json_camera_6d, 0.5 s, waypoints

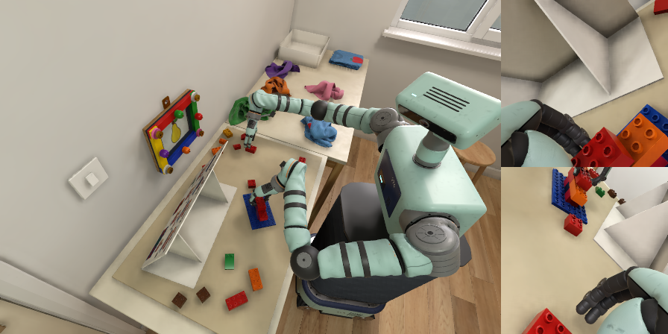R 1 -116 1162, -6 65 76, -38 69 -62, 42, tips 12 12 104, 17 66 105, 4 66 105. L 36 132 939, -8 64 76, 97 -14 22, 26, tips 12 -20 104, 17 -58 105, 4 -59 104. Base. Camera 868, 6 -65 -76
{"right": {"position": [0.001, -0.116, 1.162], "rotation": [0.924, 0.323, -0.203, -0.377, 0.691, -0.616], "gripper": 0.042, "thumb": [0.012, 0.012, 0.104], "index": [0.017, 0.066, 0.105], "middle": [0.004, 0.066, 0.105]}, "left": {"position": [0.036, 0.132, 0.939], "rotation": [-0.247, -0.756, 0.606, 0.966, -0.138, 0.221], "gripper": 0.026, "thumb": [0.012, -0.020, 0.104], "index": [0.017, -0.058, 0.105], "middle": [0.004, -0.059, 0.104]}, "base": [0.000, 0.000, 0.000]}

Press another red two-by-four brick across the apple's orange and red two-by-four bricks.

{"right": {"position": [0.001, -0.116, 1.162], "rotation": [0.924, 0.323, -0.204, -0.377, 0.691, -0.616], "gripper": 0.042, "thumb": [0.012, 0.012, 0.104], "index": [0.017, 0.066, 0.105], "middle": [0.004, 0.066, 0.105]}, "left": {"position": [0.036, 0.141, 0.949], "rotation": [-0.247, -0.754, 0.608, 0.966, -0.142, 0.217], "gripper": 0.011, "thumb": [0.016, -0.049, 0.093], "index": [0.017, -0.039, 0.099], "middle": [0.004, -0.049, 0.102]}, "base": [0.000, 0.000, 0.000]}
